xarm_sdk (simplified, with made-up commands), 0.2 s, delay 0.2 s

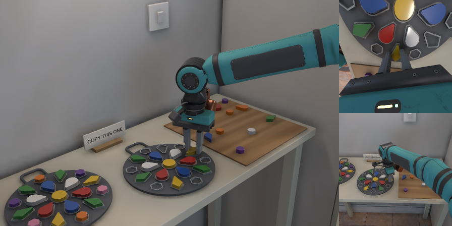R 637 357 29, 0 -1 -100, 93 37 0, 25. Camera -45 1062 597, 67 -61 -42, -68 -74 -2
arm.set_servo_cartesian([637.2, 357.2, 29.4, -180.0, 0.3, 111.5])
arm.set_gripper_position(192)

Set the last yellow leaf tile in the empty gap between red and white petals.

arm.set_servo_cartesian([637.1, 357.3, 24.2, -180.0, 0.3, 111.5])
arm.set_gripper_position(0)
